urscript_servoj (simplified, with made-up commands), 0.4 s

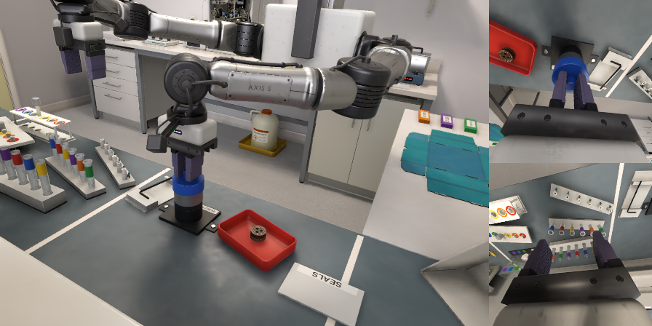R joints 97 44 -80 77 92 -106 32, 604 -325 239, 0 0 -100, -4 100 0, 70. L joints 88 5 -84 55 85 -93 52, 650 10 113, 0 0 -100, 4 -100 0, 16. Torso joints 221. Base. Camera 1070 363 414, -78 -43 -46, -51 86 6
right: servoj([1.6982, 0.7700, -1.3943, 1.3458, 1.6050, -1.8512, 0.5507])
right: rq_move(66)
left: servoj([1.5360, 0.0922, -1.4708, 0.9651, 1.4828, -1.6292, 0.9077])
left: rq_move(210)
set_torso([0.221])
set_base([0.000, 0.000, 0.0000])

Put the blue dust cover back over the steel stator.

right: servoj([1.6975, 0.7699, -1.3945, 1.3459, 1.6047, -1.8503, 0.5507])
left: servoj([1.5370, 0.0922, -1.4702, 0.9649, 1.4833, -1.6304, 0.9075])
left: rq_move(181)
set_base([0.000, 0.000, 0.0002])
